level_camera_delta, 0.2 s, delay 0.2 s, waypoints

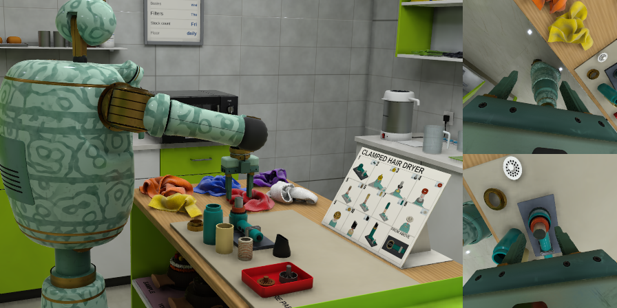R 37 505 1792, 0 100 0, 92 0 40, 59. L -342 360 2017, -1 100 -1, 85 0 -53, 86. Base. Camera 647, 1 21 98, 100 -3 0

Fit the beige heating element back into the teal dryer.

R505466433499501500504 L500500499500501499500 B500500500
